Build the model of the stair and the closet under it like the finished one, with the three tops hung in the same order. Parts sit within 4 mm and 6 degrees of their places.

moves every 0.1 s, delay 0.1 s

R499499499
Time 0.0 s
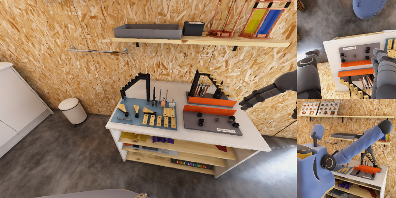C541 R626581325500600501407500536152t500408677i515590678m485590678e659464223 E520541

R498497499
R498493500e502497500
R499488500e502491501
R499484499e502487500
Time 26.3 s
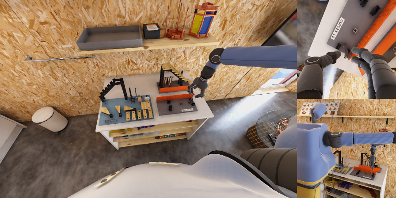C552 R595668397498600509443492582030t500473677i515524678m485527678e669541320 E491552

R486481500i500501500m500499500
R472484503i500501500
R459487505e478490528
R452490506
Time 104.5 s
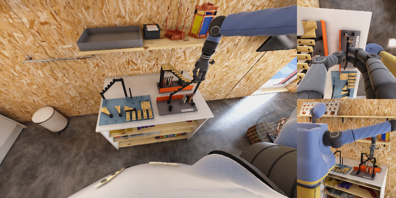C552 R590637405498600496510496401000t500489676i515511678m485512677e657516329 E491552

R499504498
R499504499
R499504499
R499503498
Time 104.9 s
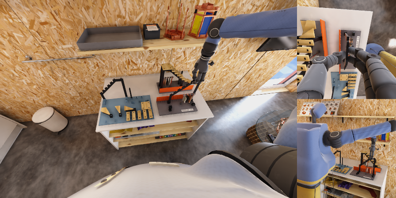C552 R590639405498600496510496401000t500489676i515511678m485512677e656517330 E491552

R499501498
R499499499
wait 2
Rt500516493i500486494m500486494
Rt500506498i500494498m500494498
Rt500499500i500501500m500501500
Rt500498500i500502500m500502500
Rt500497500i500503500m500503500
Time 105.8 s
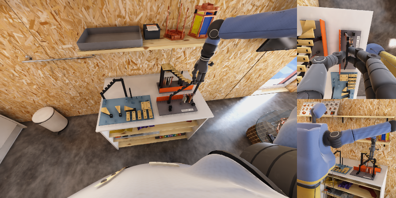C552 R590640405498600496510496401002t500488676i515512678m485513678e657517330 E491552

Ri500503500m500503500
Rt500498500
Rt500498500i500502500m500501500
Rt500498500
Rt500498500
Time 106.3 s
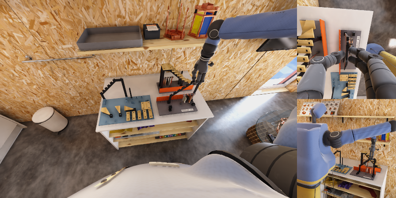C552 R590640405498600496510496401010t500483676i515516678m485516678e657517330 E491552

Rt500498500m500501500
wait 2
R499489499t500497500i500503500m500503500
R498480498
R496477497
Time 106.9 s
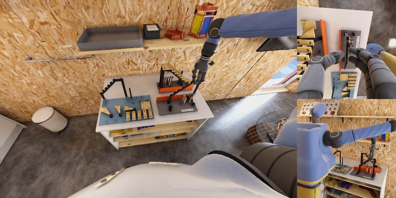C552 R589637405498600496510496401015t500480676i515518678m485518678e657517330 E491552

R491480496
R479486495499501500500e491491507
R468493492499503500500e486492513
R457497491500505500500e483496517
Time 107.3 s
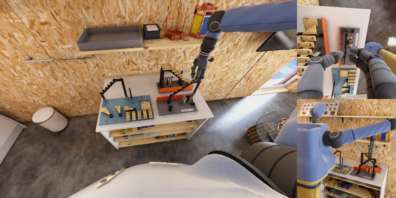C552 R583631403498600496509496400018t500479676i515519678m485519678e655513330 E491552

R451500491500507501500e480499520
R449503491500510501500e478500522
R449504493500512501500
R449506494500512502500
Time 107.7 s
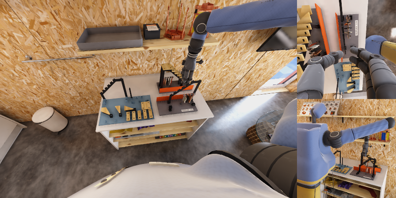C552 R562631400497600496496496400018t500479676i515519678m485519678e646511339 E491552

R450507496500511502500
R449508497500512502500e472506524
R449508499500512502500e470505524
R449507499500512502500e470507523
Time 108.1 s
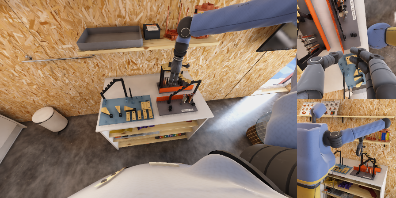C552 R540635399495600496478495403018t500479676i515519678m485519678e634512350 E491552

R449508500500512502500e471510522
R451509501501511502500e469510521
R450509502501511502500
R450510503501512502500
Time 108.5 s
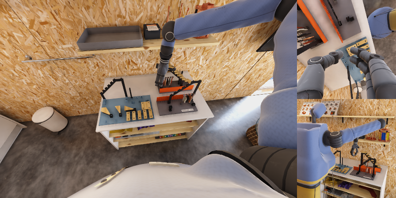C552 R518640400492600498461495408018t500479676i515519678m485519678e619515361 E491552

R450510504501512502500
R450511505501512502500e461513519
R450511507501512502500e459513518
R451511507501512501500e462515516
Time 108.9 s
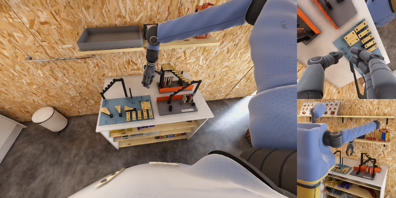C552 R495645403490599500444494417018t500479676i515519678m485519678e602520370 E491552

R452512508501511501500e462515514
R453513509501510502500
R453513510501510502500
R456515510501507501500
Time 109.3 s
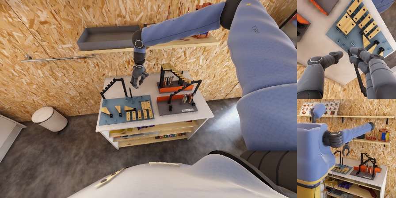C552 R475651408488599502431493428018t500479676i515519678m485519678e584525377 E491552

R461515510501504501500e462516508
R472514508501503501500
R482511505
R491508501
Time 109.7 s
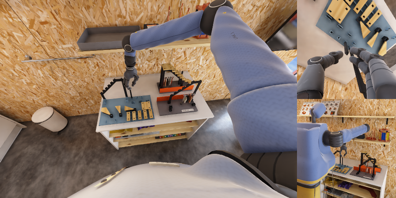C552 R460658412488599503426493433018t500479676i515519678m485520678e568532380 E491552

R496504501
R499502500501500500500
hold
R499499498
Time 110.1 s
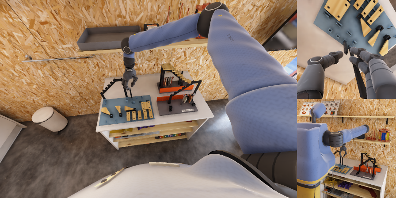C552 R458661413488599504426493433018t500479676i515519678m485520678e565535381 E491552

hold
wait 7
R500499498
hold
hold
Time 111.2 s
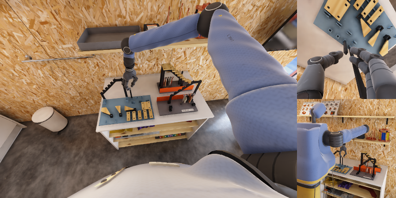C552 R458661413487599504426493433018t500479676i515519678m485520678e565535381 E491552

hold
R499507499500503500500
R499515499500505500500
R499517499501504500500
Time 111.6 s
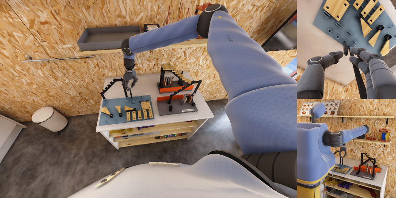C552 R458663413488599504424493435018t500479676i515519678m485520678e565536381 E491552

R499513499
R499509499500500500500
R499505499
hold
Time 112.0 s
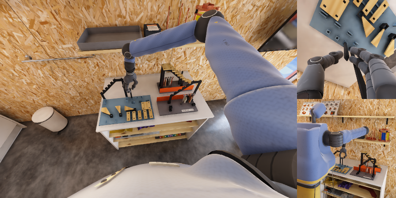C552 R458669413488599504423493436018t500479676i515519678m485520678e564541381 E491552

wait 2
Rt500511496m500491497
Rt500513495
Rt500512495m500491497
Rt500511495m500491497
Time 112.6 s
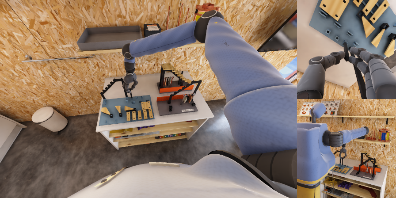C552 R458669413488599505423493436008t500487674i515519678m485514676e564541381 E491552

Rt500512495
Rt500511495
Rm500490496
hold
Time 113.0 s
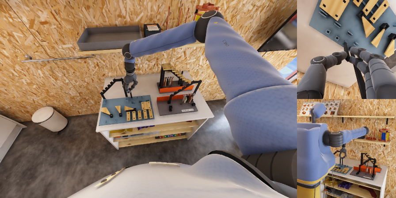C552 R458669413488599505423493436004t500491672i515519678m485515677e564541381 E491552

Rt500508496
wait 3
R499496498
R499494498e498497500
R499493499e498496500
R499493499e498498500
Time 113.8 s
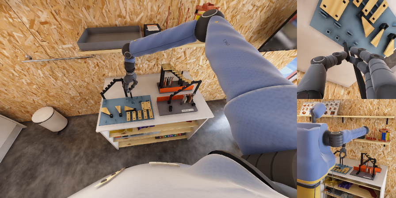C552 R458668413488599505423493436004t500491672i515519678m485516677e564541381 E491552

R500494499e499499500
R500494499
R500493499
R499493498
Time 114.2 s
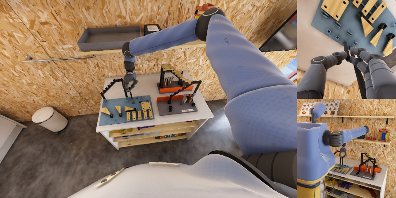C552 R458666413488599505423493436004t500491672i515519678m485516677e565539381 E491552

R499492498
R499493499
hold
hold
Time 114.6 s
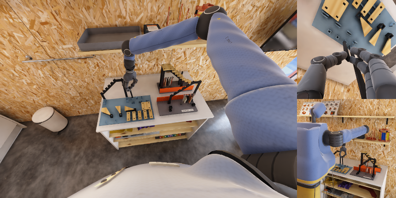C552 R458664413488599505423493436004t500491672i515519678m485516677e565538381 E491552

hold
R505492497
R513485494
R526482489
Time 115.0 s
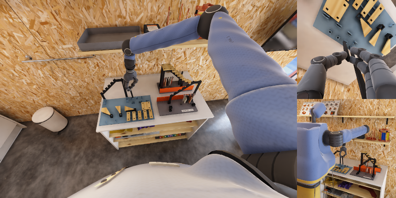C552 R460662412488599505423493436004t500491672i515519678m485516677e566537381 E491552

R538485484e541490493
R545488482500499501500e549492490
R548490481499499502500e554494487
R549492480
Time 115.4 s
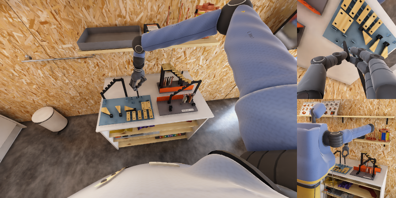C552 R477655406486599505424493436004t500491672i515519678m485516677e583531378 E491552

R549494480499500501500
R549496480499499501500
R549497481499499501500e553500478
R548498481499499501500e551500476
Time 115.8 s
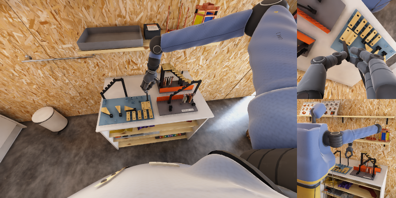C552 R499653397484599505424490435004t500491672i515519678m485516677e608530369 E491552

R548498480499499501500e552504473
R549499480499500501500e551505470
R549500481499500501500e551504467
R549502480499499501500e551507464
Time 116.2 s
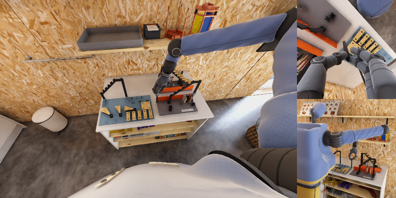C552 R521653389481598504425488435004t500491672i515519678m485516677e630531357 E491552

R547503481499499501500e548509463
R545505482e543510464
R542507483500500500500e537510465
R531510487e527510473
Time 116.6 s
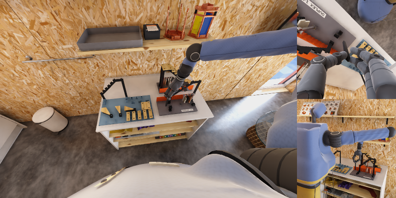C552 R542656381479598503426486434004t500491672i515519678m485516677e651534341 E491552

R519510491e517508483
R509508495
R503505498
R500502498
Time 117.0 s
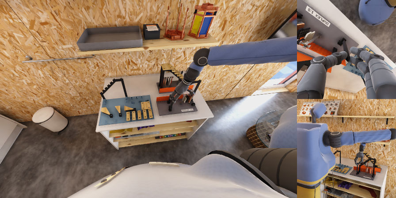C552 R550660378479598503426486434004t500491672i515519678m485516677e658537333 E491552

hold
hold
hold
hold
R499499500
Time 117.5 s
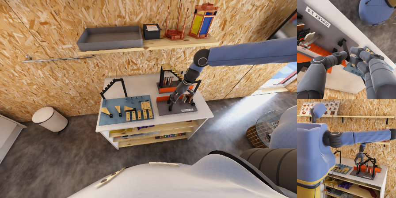C552 R550661377479598503426487434004t500491672i515519678m485516677e659537333 E491552

hold
hold
hold
hold
R499499499
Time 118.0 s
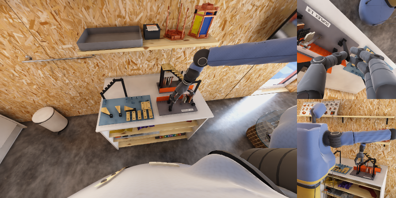C552 R550661378479598503426487434004t500491672i515519678m485516677e659537333 E491552

R498502499
R497504499
R498504499
R499504499
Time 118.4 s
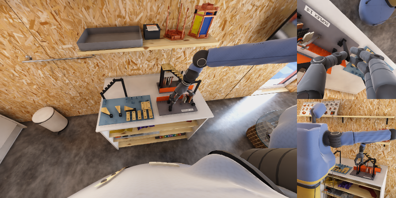C552 R550663378479598503426486434004t500491672i515519678m485516677e658538334 E491552

R499504499
R499503499500499500500
R499504498
R499504498
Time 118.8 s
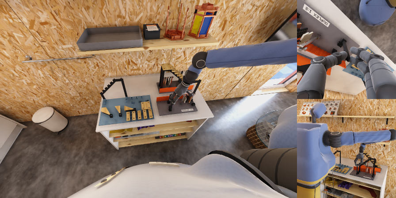C552 R549665378479598503427486434004t500491672i515519678m485516677e658539334 E491552

R498504498501500499500
R498504498
R499503499
R499501499
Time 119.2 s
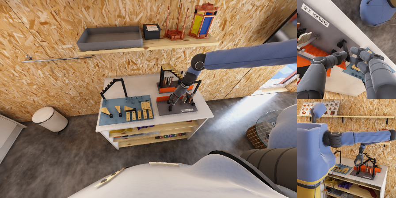C552 R549668377480598503426487433004t500491672i515519678m485516677e657541335 E491552

R499499499
hold
hold
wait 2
Rt500496500m500504500
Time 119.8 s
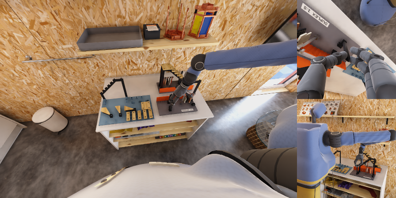C552 R549668377480598503426487433004t500491672i515519678m485516677e657541335 E491552

Rt500496499m500504499
Rt500496499m500504499
Rt500495499m500504500
Rt500494502m500502501
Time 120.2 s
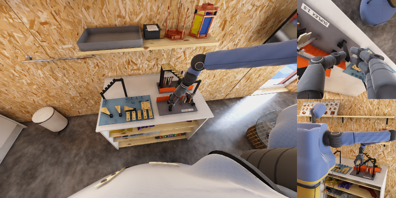C552 R549668377480598503426487433009t500487671i515519678m485519676e657541335 E491552

Rt500494504m500500502
hold
Rt500497503
Rt500498502
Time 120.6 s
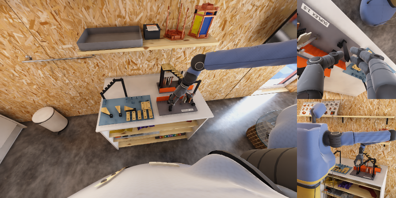C552 R549668377480598503426487433017t500481675i515519678m485521678e657541335 E491552

hold
hold
hold
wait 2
R499489499t500492500i500508500m500507500
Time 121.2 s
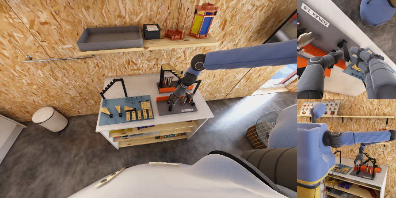C552 R549668377480598503426487433019t500479676i515519678m485520678e657541335 E491552

R499479499t500484500i500517500m500516500
R498473499e503487495
R494473498500499499500e500486499
R487476500e493488506
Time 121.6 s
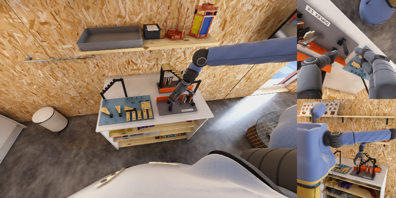C552 R549659377480598504427488433047t500464677i515534678m485534678e658537334 E491552

R478483501499499499500m500501500e484490515
R466490501498497498500e473491527
R457496502498496498500e461493535
R451502503498495497500e455496539
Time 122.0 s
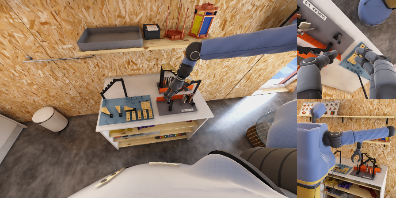C552 R537653378482598502429488431051t500463677i515536678m485536678e649532342 E491552

R449507502498494497500e448500540
R449510502498494497500e445502538
R449512501499494497500e443504535
R450514501499494496500e443507532
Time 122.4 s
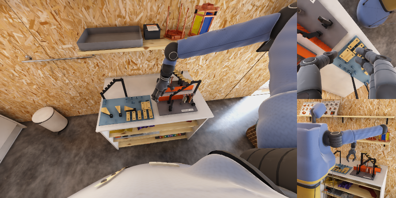C552 R515657380487599497434489425051t500463677i515536678m485536678e626530360 E491552

R450515502499494497500e442509528
R449517502498494497500e441510525
R450518502499494496500e438512523
R451518502499494496500e439513519
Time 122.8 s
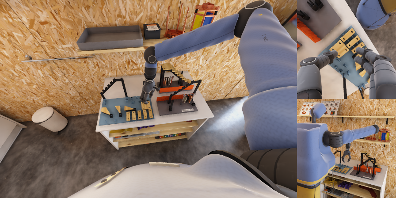C552 R494665381493600493441490420051t500463677i515536678m485536678e599533373 E491552

R452518501499494497500e440513514
R453520501499494497500e441515511
R453519502500494497500
R452522502500494497500
